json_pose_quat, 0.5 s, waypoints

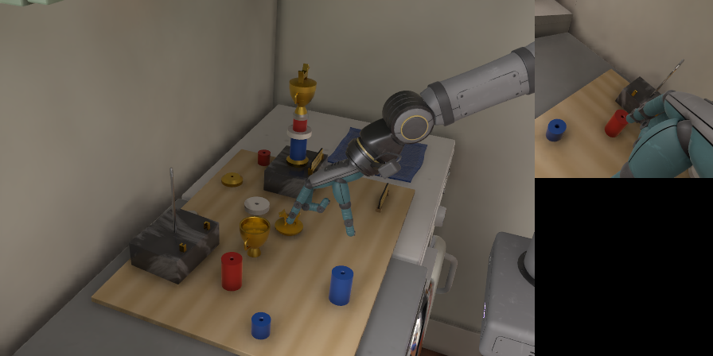R 462 233 187, -4 26 -96, 100 8 -2, 61, tips 13 -11 103, 13 89 104, 5 36 63. Base. Camera 279 936 702, 31 -80 -52, -92 -38 4
{"arm": {"position": [0.462, 0.233, 0.187], "rotation": [0.104, -0.672, -0.729, -0.085], "gripper": 0.061, "thumb": [0.013, -0.011, 0.103], "index": [0.013, 0.089, 0.104], "middle": [0.005, 0.036, 0.063]}, "base": [0.000, 0.000, 0.000]}

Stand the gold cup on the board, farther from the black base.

{"arm": {"position": [0.615, 0.142, 0.103], "rotation": [0.143, -0.650, -0.736, -0.125], "thumb": [0.013, -0.010, 0.103], "index": [0.014, 0.089, 0.104]}}
